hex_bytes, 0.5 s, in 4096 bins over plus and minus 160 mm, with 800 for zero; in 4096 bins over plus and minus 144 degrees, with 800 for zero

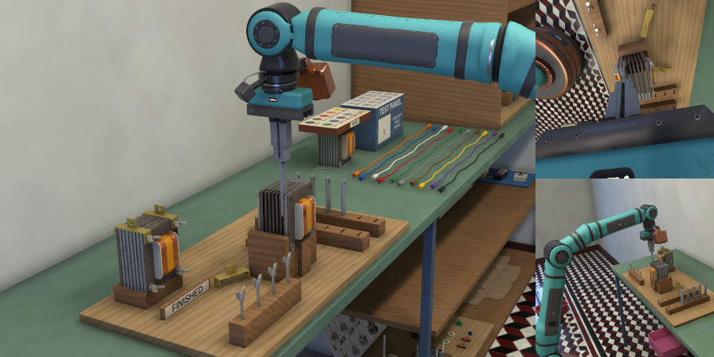R 15 383 1309, 2 100 4, -86 0 51, 3. Base. Camera 653, -1 31 95, 100 3 0

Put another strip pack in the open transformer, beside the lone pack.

7F5802A6E800821800FFF800800800
